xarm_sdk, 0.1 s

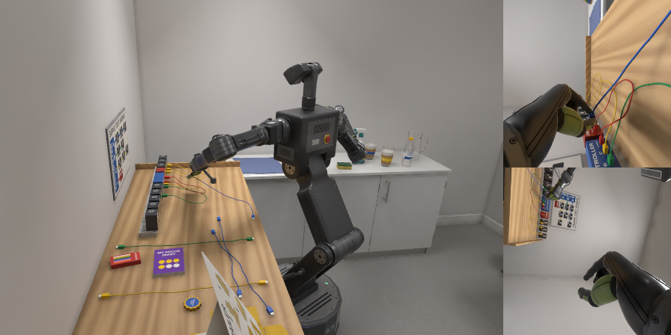R 368 -365 329, 92 27 -27, -15 91 40, 7, tips 15 31 124, 15 63 126, 7 43 74, -10 40 66, -21 39 60. L 399 417 102, 71 24 -67, -42 90 -13, 1, tips 16 -35 124, 18 -58 126, 7 -45 63, -10 -43 56, -22 -42 51. Base. Camera -1056 1314 781, 70 -63 -35, -66 -75 3
right.set_servo_cartesian([367.8, -365.1, 328.7, 124.6, 61.1, 137.5])
right.set_gripper_position(65)
right.move_thumb(15.2, 31.0, 124.5)
right.move_index(15.1, 63.2, 125.8)
right.move_middle(6.7, 43.4, 73.7)
right.move_ring(-9.7, 40.3, 65.8)
right.move_little(-21.5, 38.8, 59.8)
left.set_servo_cartesian([398.8, 417.1, 102.5, -169.1, 47.2, -146.8])
left.set_gripper_position(11)
left.move_thumb(16.4, -35.2, 124.4)
left.move_index(17.6, -57.9, 125.5)
left.move_middle(6.7, -45.0, 62.6)
left.move_ring(-10.2, -42.8, 55.8)
left.move_little(-22.0, -42.2, 50.8)
base.move(0.0, 0.0, 0.0)

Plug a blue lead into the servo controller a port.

right.set_servo_cartesian([368.1, -365.2, 328.5, 124.6, 61.1, 137.5])
right.set_gripper_position(61)
right.move_thumb(15.7, 31.7, 124.7)
right.move_index(14.8, 62.9, 125.7)
right.move_middle(6.6, 43.5, 73.7)
right.move_ring(-9.8, 40.2, 65.9)
right.move_little(-21.3, 38.6, 58.9)
left.set_servo_cartesian([400.6, 446.4, 104.3, -172.7, 47.7, -140.1])
left.set_gripper_position(0)
left.move_thumb(20.2, -61.0, 113.7)
left.move_index(20.2, -33.5, 113.7)
left.move_ring(-10.7, -42.4, 56.3)
left.move_little(-21.6, -42.2, 50.8)
